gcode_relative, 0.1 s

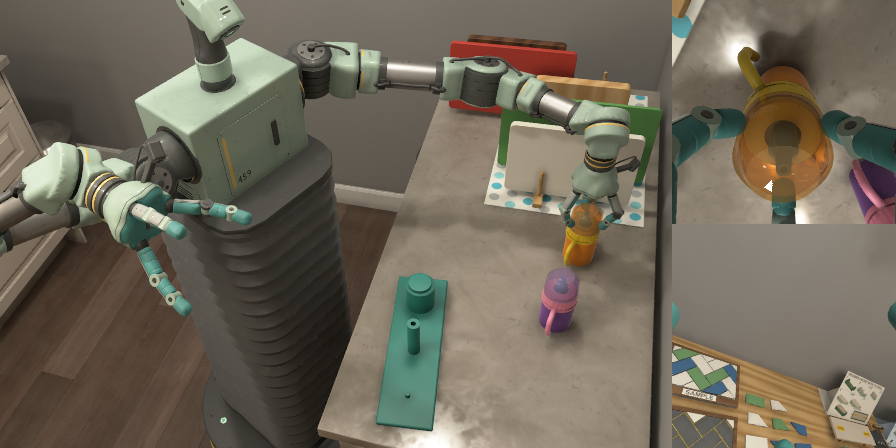R 440 -344 597, 98 16 -14, 18 -98 12, 142, tips 0 -82 147, 71 41 147, -71 41 147. L 601 458 129, 0 -1 -100, 100 5 0, 58, tips 0 36 146, 32 -18 146, -32 -19 146. Base. Camera 1033 -629 1259, -53 46 -71, 72 69 -9

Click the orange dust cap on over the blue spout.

T2 G91 G1 X0.0 Y0.0 Z0.0 A0.1 B-0.2 C3.8 S42.3
